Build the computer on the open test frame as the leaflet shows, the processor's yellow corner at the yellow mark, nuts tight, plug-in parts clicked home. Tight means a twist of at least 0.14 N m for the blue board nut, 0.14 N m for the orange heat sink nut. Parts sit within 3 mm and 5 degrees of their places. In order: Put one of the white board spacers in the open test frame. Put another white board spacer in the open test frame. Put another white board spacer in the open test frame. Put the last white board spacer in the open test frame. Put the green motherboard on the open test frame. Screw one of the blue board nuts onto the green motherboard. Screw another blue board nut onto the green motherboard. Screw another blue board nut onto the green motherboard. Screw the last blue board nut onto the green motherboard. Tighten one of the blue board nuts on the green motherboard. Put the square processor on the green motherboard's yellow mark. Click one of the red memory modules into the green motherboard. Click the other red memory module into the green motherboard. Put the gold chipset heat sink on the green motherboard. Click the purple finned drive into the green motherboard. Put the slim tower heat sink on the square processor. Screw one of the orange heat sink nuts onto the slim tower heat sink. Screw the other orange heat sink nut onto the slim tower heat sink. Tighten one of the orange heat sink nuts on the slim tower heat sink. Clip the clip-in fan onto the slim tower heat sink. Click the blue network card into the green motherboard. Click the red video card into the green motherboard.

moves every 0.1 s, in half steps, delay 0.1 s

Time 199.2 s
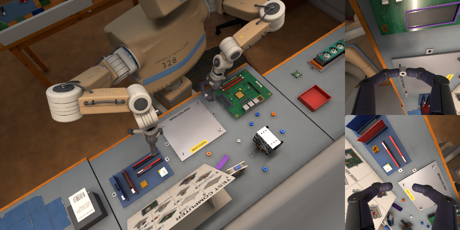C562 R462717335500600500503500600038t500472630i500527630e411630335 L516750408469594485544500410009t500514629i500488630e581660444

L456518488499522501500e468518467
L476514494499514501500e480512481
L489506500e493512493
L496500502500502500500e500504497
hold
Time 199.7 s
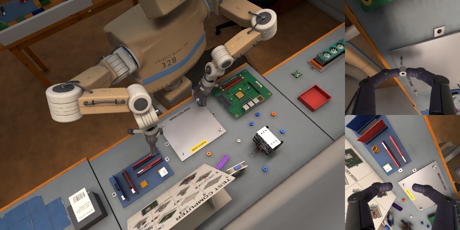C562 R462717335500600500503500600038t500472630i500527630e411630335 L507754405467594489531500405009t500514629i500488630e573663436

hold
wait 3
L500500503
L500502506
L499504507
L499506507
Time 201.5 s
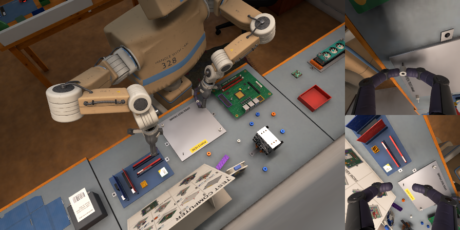C562 R462717335500600500503500600038t500472630i500527630e411630335 L507760406467594490531500405009t500514629i500488630e573668435

L500510503
L500508503
L499508501
hold
L500500503
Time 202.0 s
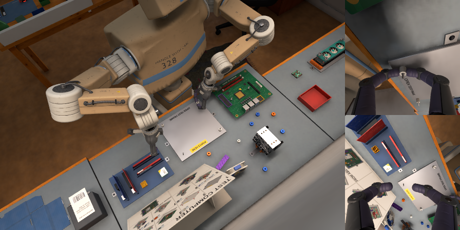C562 R462717335500600500503500600038t500472630i500527630e411630335 L507763406467594490531500405009t500514629i500488630e573670435

hold
hold
R514504505t500507500i500495500 Lt500497498i500506497
R533512509500500497500 Lt500499499i500502499
R558522514498498493500i500495500e549518480 L500494503t500501500i500499500
R580530518498498490500t500501499i500496499 L500488503t500503500i500497500
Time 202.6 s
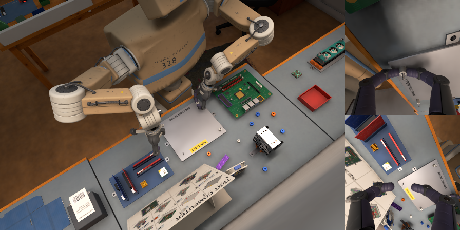C562 R466719336500600500503500600030t500477630i500524630e414630335 L507763406467594490531500405009t500514629i500488630e573671435

R595538522500498489500t500509495i500483492 L500476503t500505500i500495500
R602542523501498487500t500501499i500493498 L502464504500498500500t500507501i500492500
R607544524500496486500t500510495i500481490 L513454510500494497500t500504500i500494500
R605542523500496486500t500495503i500508504 L526448519501488496500t500501500
R602540523500498486500i500510505 L549446533503476494500
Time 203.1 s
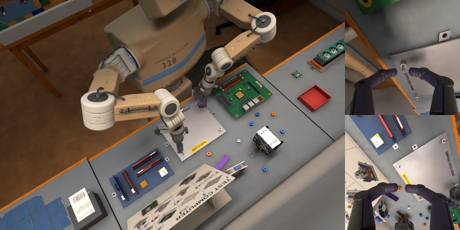C562 R490730340509600500500500600010t500484627i500511626e435637331 L508756406468594489533500406024t500521630i500481630e574665436

R605542523500498486500t500493504e585534512 L572446543505466491500
R605544523498498487500 L588448553507460490500
R604542521498498487500 L592448557507456490500e540438577
R607542521500496486500 L596446558508454488500
R602542520500496486500 L593446556510456490500
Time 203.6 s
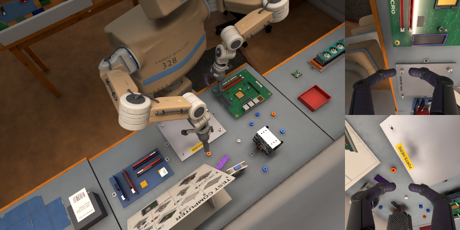C562 R518742346519598501498500600025t500479630i500520631e458646335 L528743417479596484560500420024t500520629i500480630e585651451

R605544520500498486500 L595444557511456491500
R605542520500498486500 L595446557513454493500
R598538519500498486500 L595448554513456493500
R588536515498498487500 L595446554513456493500e505472596
R565526512498498490500 L595446554514456494500e497476588
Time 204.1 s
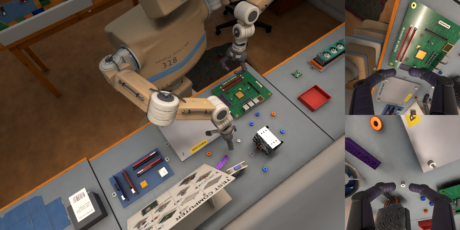C562 R546753351529596503495499600025t500479630i500520631e476660344 L553729432493599487587500451024t500520629i500480630e592640478

R544516509497498492500 L595448554515454495500e495484581
R518506501 L589458551515456495500e490484560
L585468547513458495500e490486546
L560484535511470497500e492488523
L540496524507480498500e492490509
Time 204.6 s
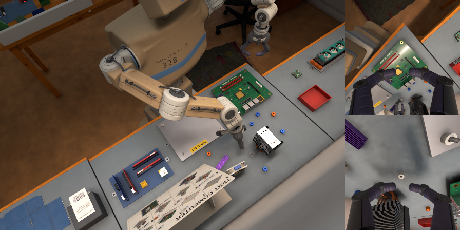C562 R557758353534594502494500600025t500479630i500520631e483666351 L578718446499600496599500488024t500520630i500480630e590635499

R497498500 L519500512504490498500
hold
hold
hold
hold
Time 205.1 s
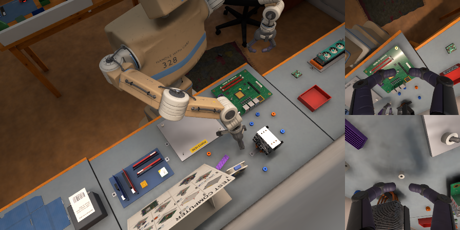C562 R557758353534594502494501600025t500479630i500520631e483667351 L584718449500600500600500498024t500520630i500480630e589634501

hold
hold
L496496499
L494496497
hold
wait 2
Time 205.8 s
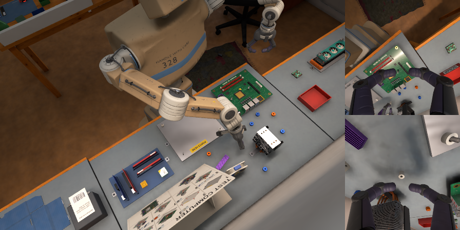C562 R557758353534594502494501600025t500479630i500520631e483666351 L584718449500600500600500498024t500520630i500480630e589634501

R493504499
R489512497501500499500 L496496502
R489524497
R490530499
R494524500
R496514502
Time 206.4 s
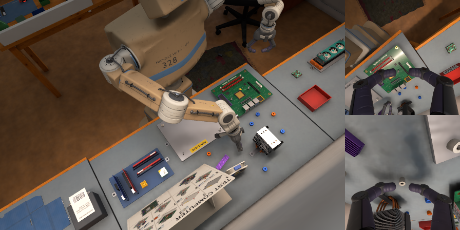C562 R556763352534594502494500600025t500479630i500520631e482670350 L583718449500600500600500498024t500520629i500480630e589634501

R497506500
hold
hold
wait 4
Rt500506500i500495500
hold
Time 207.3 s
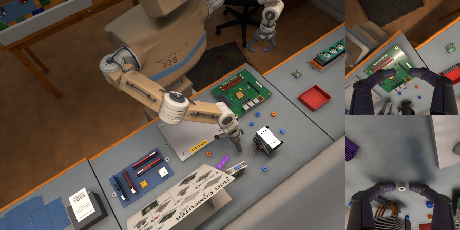C562 R556765352534594502494500600025t500479630i500520631e482672350 L583718449500600500600500498024t500520630i500480630e589634501

Rt500505500i500495500
Rt500503500i500495500
Rt500502500i500495500
Rt500503500i500495500
Rt500499499i500499499
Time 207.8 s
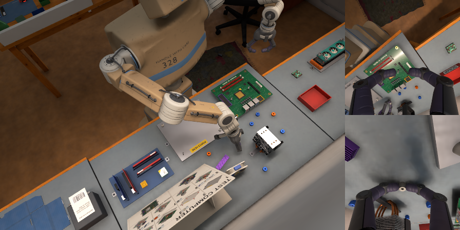C562 R556765352534594502494500600011t500485630i500513631e482672350 L583718449500600500600500498024t500520630i500480630e589634501

Rt500501498i500497498
Rt500503497i500494496
Rt500505497i500493496
Rt500504498
Rt500505498i500493497
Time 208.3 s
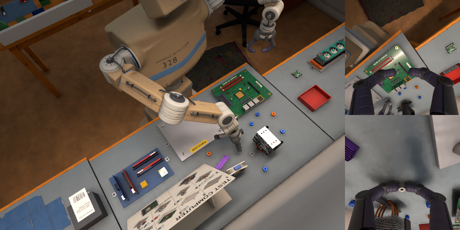C562 R556765352534594502494500600009t500486629i500511630e482672350 L583718449500600500600500498024t500520630i500480630e589634501

hold
hold
R496490502
R496482502
R490474499
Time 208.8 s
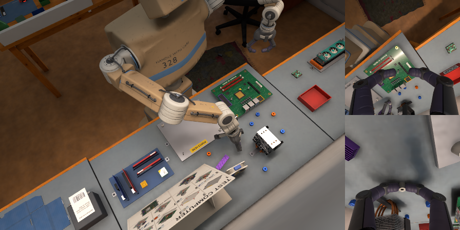C562 R556764353534594502494500600009t500487629i500512630e482671350 L583718449500600500600500498024t500520630i500480630e589634501

R482470496
R466470492e480468475
R447474489
R432480485
R422484484
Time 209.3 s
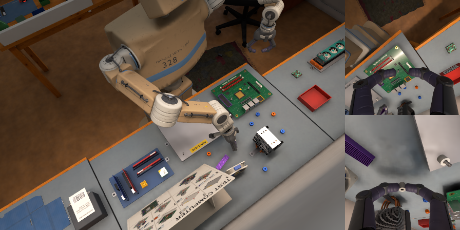C562 R548758351535594502494500600009t500487629i500512630e477664344 L583718449500600500600500498024t500520630i500480630e589633501

R417484482
R417486482
R420486482
R419486484
R419484484e427498467
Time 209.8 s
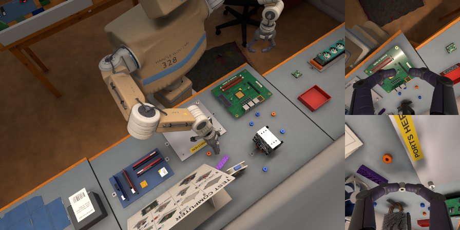C562 R527755346535594502494500600009t500487629i500512630e460659332 L583718449500600500600500498024t500520629i500480630e589634501

R417486482e426498471
R419486481
R420486482
R420490485t500504499i500492496e417510482
R419494484e416516487
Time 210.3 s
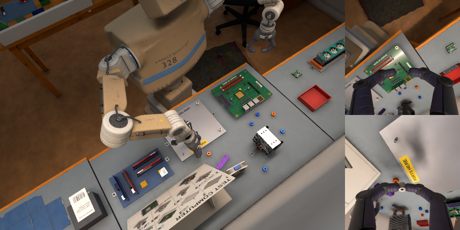C562 R506751341535594502494500600009t500487629i500512630e439657325 L583718449500600500600500498024t500520630i500480630e589634501

R427500484
R436506486
R453510491
R472510495
R486506498e492514500
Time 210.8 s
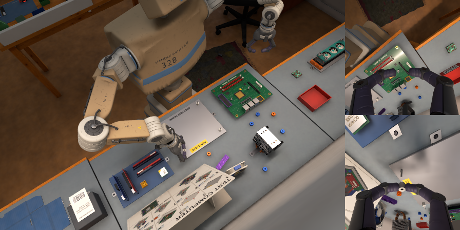C562 R490753338535594502494500600009t500486630i500511630e420660323 L583717449500600500600500498024t500520630i500480630e589634501

hold
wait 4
L499498501
hold
R500498503
hold
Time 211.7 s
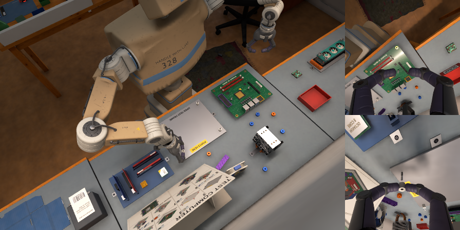C562 R489754337534594502494500600009t500486630i500511630e418662323 L583717449500600500600500498024t500520630i500480630e589634501

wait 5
R497498500
R497502500
R496506499
R497506497501500501500
R499506499
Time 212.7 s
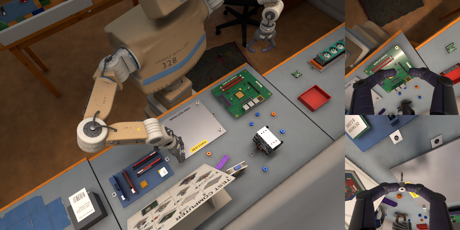C562 R489755337534594502494500600009t500486630i500511630e418662323 L583717449500600500600500498024t500520629i500480630e589634501

R499506501
R499506501
R499506501
R499508501
R499510501
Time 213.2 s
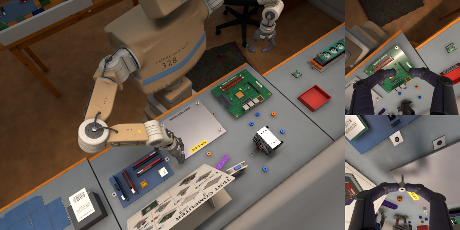C562 R489757337534594503494499600009t500486630i500512630e419663323 L583717449500600500600500498024t500520630i500480630e589634501

R499508501
R499508501
R499510501
R499510501
R499510501
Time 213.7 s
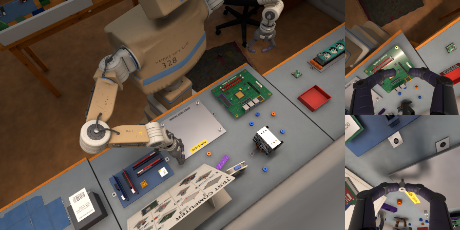C562 R489760337534594503494499600009t500486630i500512630e419665322 L583717449500600500600500498024t500520630i500480630e589634501

R499510501
R499508501
hold
hold
R499498501
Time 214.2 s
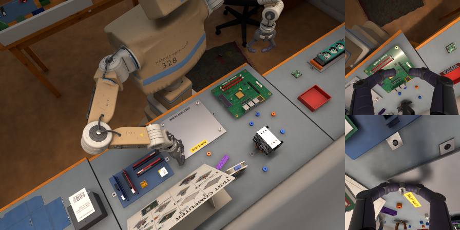C562 R489763337534594503494499600009t500486630i500512630e420667322 L583717449500600500600500498024t500520629i500480630e589634501

hold
Rt500503498i500494497
Rt500501499i500498499
Rt500499500i500501500
Rt500497500i500503500
Rt500495500i500505500
Rt500493500i500508500
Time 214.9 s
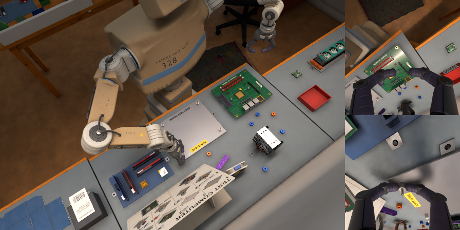C562 R489763337534594503494499600012t500485630i500513631e420667322 L583717449500600500600500498024t500520630i500480630e589634501

Rt500496500i500506500
hold
Ri500501500
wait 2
R499496501
R499492501
